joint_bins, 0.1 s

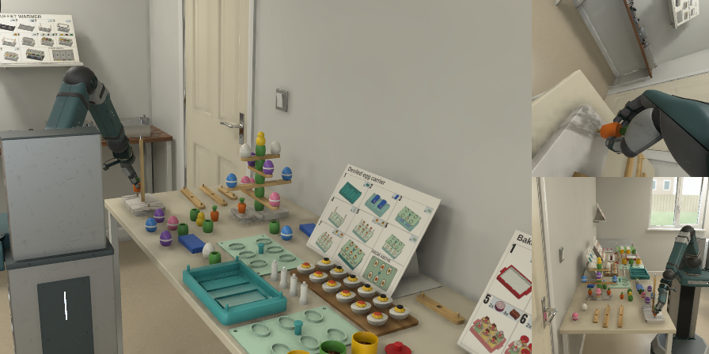R joints 36 35 105 -3 -38, 557 -365 76, -5 -42 -91, 99 -11 0, 24, tips 16 26 124, 22 66 125, 4 65 125. Torso joints 576. Base. Camera -1670 151 745, 87 -42 -27, -43 -90 3

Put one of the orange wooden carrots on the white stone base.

128 128 128 128 128 25 128 128 128 128 128 128 128 128 128 128 128 128 128
